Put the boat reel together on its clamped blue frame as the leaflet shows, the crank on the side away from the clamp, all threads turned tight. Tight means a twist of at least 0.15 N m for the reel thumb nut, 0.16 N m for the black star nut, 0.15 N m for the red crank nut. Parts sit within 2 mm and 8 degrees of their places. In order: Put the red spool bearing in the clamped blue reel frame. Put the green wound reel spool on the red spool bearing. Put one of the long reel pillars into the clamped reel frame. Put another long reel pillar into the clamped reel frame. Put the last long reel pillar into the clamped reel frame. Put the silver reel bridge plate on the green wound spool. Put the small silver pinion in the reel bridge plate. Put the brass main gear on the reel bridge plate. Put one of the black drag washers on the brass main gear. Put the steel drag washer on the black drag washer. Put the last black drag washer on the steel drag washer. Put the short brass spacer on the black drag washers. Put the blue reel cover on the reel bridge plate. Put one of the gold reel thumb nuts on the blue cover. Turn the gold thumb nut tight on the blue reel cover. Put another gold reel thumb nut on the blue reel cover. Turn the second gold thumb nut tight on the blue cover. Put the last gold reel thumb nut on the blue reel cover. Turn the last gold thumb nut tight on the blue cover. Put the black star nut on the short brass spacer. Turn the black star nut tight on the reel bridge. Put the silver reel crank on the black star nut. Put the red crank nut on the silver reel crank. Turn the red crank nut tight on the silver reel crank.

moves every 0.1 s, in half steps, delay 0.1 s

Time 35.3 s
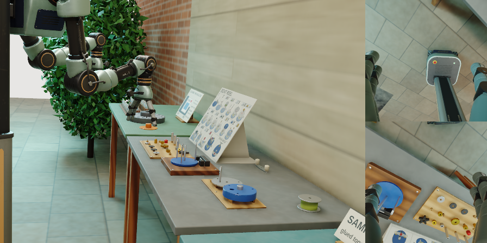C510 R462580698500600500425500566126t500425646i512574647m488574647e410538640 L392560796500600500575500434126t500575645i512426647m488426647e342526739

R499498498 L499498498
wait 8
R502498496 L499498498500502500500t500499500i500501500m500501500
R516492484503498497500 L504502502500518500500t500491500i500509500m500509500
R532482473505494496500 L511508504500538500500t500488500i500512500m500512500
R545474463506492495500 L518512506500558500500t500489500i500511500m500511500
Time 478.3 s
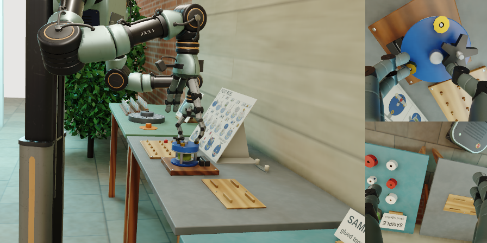C510 R504542527503600500453501588126t500425646i512574647m488574647e432506498 L514594696500600501402500522050t500536646i512469647m488469647e434537700

L503500469499462498500t500495499
L488500473500462500500
L477498478500462500500
L469500487500462500500
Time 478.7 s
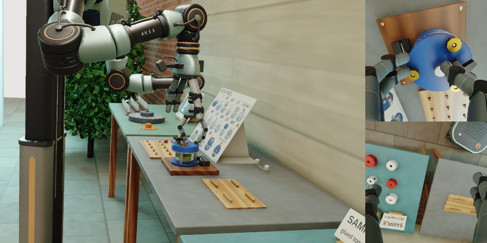C510 R504542527503600500453501588126t500425646i512574647m488574647e432506497 L515594691500600500400500495043t500529645i512469647m488469647e435538695

L462500495500462500500t500503501
L461500509500462500500t500504501
L461500519500462500500t500505501
L464500529500462500500
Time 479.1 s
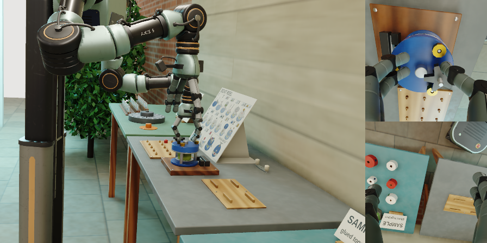C510 R504542527503600500453501588126t500425646i512574647m488574647e432506497 L508594690500600500405500468043t500529645i512469647m488469647e429539694

L469500538500462500500t500504501
L479500543500462500500t500503501
L488500546499464498500
L500500544499464498500
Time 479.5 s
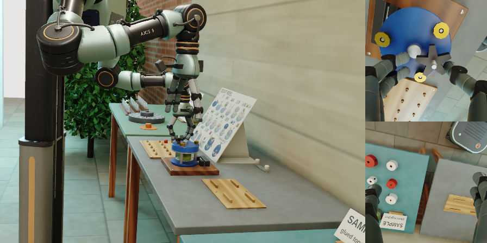C510 R503542527503600500453501588126t500425646i512574647m488574647e432506497 L502594697500600500418500443049t500534646i512469647m488469647e424536703

L509498539500464500500
L518498532500462500500t500498499
L523498522500462500500t500496499
L526498510499462498500t500495499
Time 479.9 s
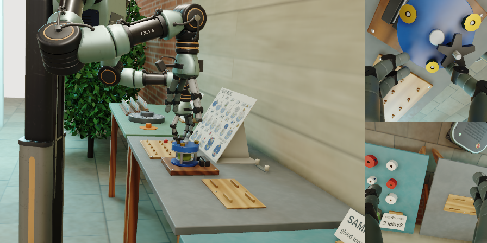C510 R503542527503600500453501588126t500425646i512574647m488574647e432506498 L504595705499600500436500423051t500537646i512469647m488469647e425534711

L529498497499462498500t500495499
L523500484500462500500t500497499
L515498474502462499500
L503498469502462499500
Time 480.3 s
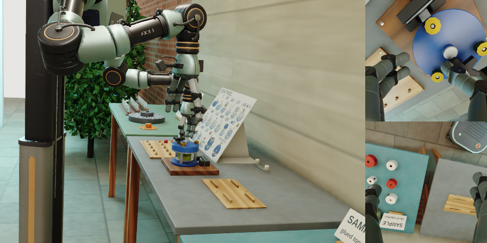C510 R504542527503600500453501588126t500425646i512574647m488574647e432506498 L509595704499600500459500409044t500530645i512469647m488469647e430534710

L490498466499462498500t500502501
L479500468500462500500t500503501
L470500470500462500500t500504501
L473500480500474500500t500505501
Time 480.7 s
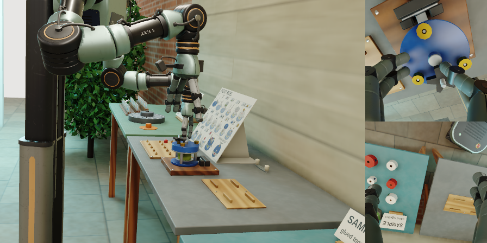C510 R504542527503600500453501588126t500425646i512574647m488574647e432506497 L508595698500600500485500401043t500529645i512469647m488469647e429536704

L484500493500488500500
Lt500504501
hold
Lm500501500
